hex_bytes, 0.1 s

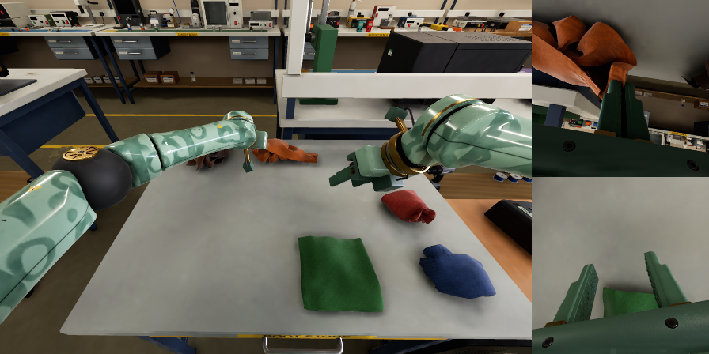R 175 309 317, -32 84 43, 94 25 22, 50. L -41 393 583, 12 68 73, -99 -1 17, 2. Base. Head 0 43. Camera 1268, 0 68 73, 100 0 0

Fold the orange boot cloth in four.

8037EE7EF8588457918B378C7FA74D7EB8117C1FFF800800800800800
